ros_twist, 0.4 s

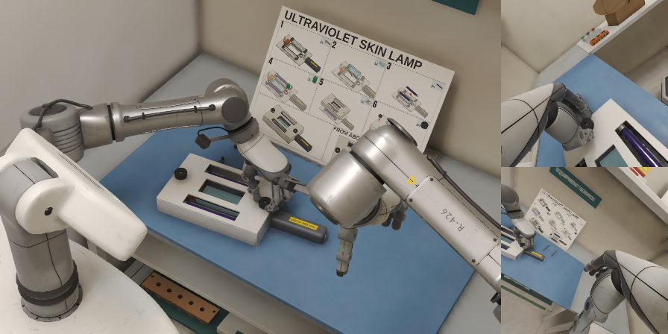R 488 -169 368, 0 0 -100, 100 0 0, 104, tips 9 -10 133, 25 112 135, 7 113 135, -11 113 131. L 700 152 71, -1 0 -100, -7 100 0, 18, tips 16 -34 133, 26 -68 135, 6 -68 135, -11 -47 60. Base. Camera -280 -513 1315, 58 42 -70, 60 -80 2

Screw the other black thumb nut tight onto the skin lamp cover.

right_twist: {linear: {x: 0.000, y: 0.000, z: 0.000}, angular: {x: 0.00, y: 0.00, z: 0.00}}
right_gripper: {position: 0.104}
right_thumb: {thumb_x: 0.000, thumb_y: 0.000, thumb_z: 0.000}
right_index: {index_x: 0.000, index_y: 0.000, index_z: 0.000}
right_middle: {middle_x: 0.000, middle_y: 0.000, middle_z: 0.000}
right_ring: {ring_x: 0.000, ring_y: 0.000, ring_z: 0.000}
left_twist: {linear: {x: 0.002, y: 0.000, z: 0.000}, angular: {x: -0.01, y: 0.00, z: -0.32}}
left_gripper: {position: 0.003}
left_thumb: {thumb_x: -0.002, thumb_y: -0.002, thumb_z: -0.001}
left_index: {index_x: 0.000, index_y: 0.000, index_z: 0.000}
left_middle: {middle_x: 0.000, middle_y: 0.000, middle_z: 0.000}
left_ring: {ring_x: 0.000, ring_y: 0.000, ring_z: 0.000}
cmd_vel: {linear: {x: 0.000, y: 0.000}, angular: {z: 0.000}}
